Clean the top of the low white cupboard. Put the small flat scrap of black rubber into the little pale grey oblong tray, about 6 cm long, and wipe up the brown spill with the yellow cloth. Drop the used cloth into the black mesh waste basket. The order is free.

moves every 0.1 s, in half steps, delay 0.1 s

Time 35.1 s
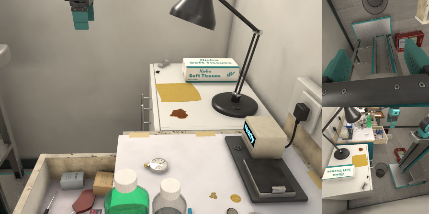C530 R447555462500600500505500400094e378468463

hold
R500504500
R500514500e500514500
R500526500e500528500
R500538500e500538500
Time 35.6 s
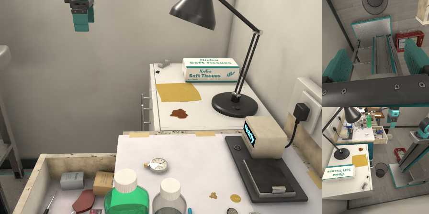C530 R447558462500600500505500400094e379471463

R500546500e503540499
R500550500e504542500
R500542500e502540501
R500538500e500540500
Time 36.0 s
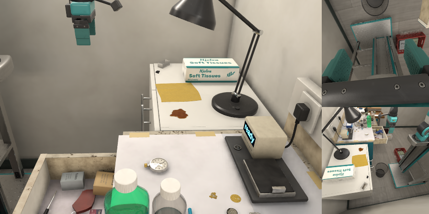C530 R447568462500600500505500400094e379480463

R500540500e500542500
R500542500e500542500
R500540500e500540500
R499540502e500540500
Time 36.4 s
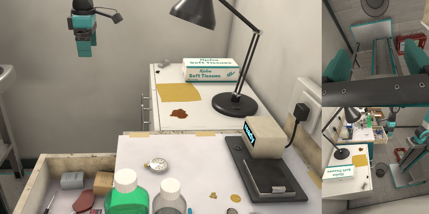C530 R447577462500600500505500400094e379489463

R499538502e498540499
R500538500e498540499
R500540500e498542499
R500542500e500542500
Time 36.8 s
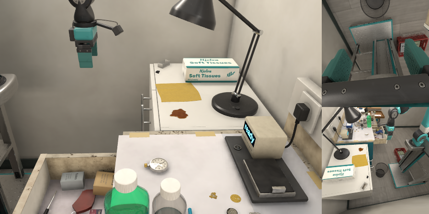C530 R447586462500600500505500400094e379498463

R500538500e498540499
R500526500e494538500
R500512500e494524500
R500504500
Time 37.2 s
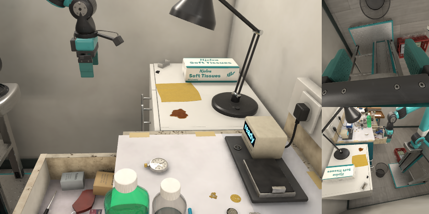C530 R447592462500600500505500400094e378505463

hold
hold
hold
R519510529503490499495
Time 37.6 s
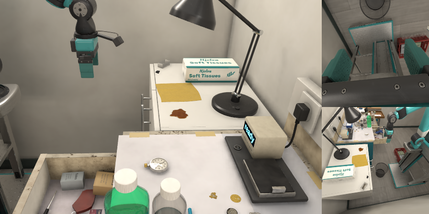C530 R447592462500600500505500400094e378505463

R540520561506478496488
R555526583509470495500
R560528593509466495492
R561530596509464493500
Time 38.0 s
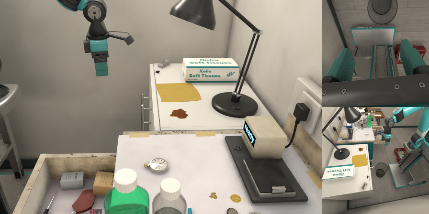C530 R458597478502600505525505403074e389509467

R564530599510462491493
R563530596510464491500
R564530599510466491493
R564530599510466491500
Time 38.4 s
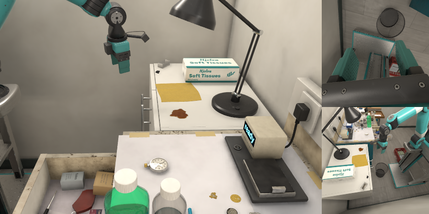C530 R472604500505599513551509414060e403517474

R563530596508464490493
R563530596509464488500
R563530596510466487495
R562530594508466486500
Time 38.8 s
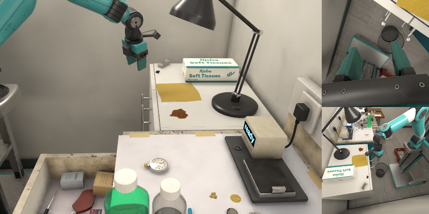C530 R485610521508597521572509432048e416529484

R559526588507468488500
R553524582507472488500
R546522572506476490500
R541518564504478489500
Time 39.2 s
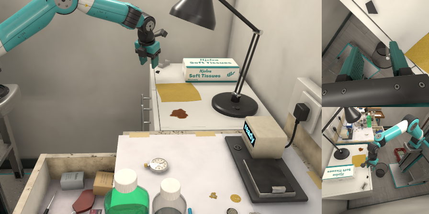C530 R496616539510596527586505449048e426544492

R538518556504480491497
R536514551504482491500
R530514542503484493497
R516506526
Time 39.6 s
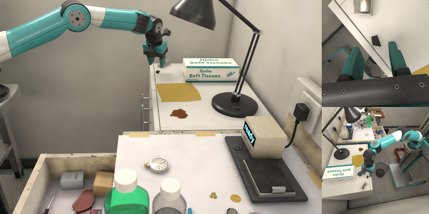C530 R504619551512594531593500462045e432560497

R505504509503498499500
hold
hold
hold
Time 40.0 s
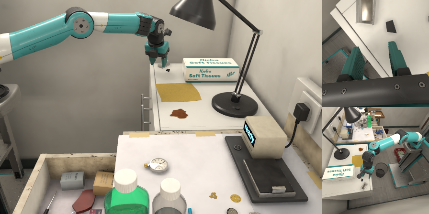C530 R504620552513594532593500463045e433562497

hold
R508494497509506495500
R516490493520512489500
R524492488528516483500
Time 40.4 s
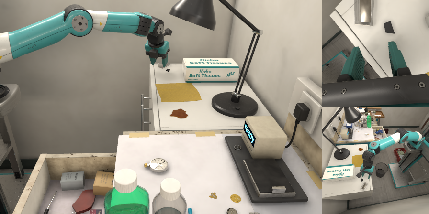C530 R506618551518591538591499459045e432557495

R529498486533520481500
R525498486530516484500
R519498490523512490500
R510500496513506494500
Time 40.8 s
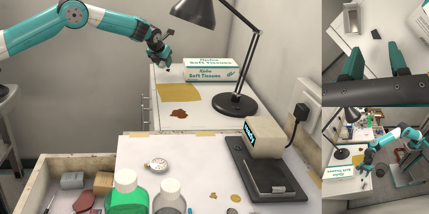C530 R511618549533578553585500448045e431551490

hold
R500498500
hold
R501502503500502500495
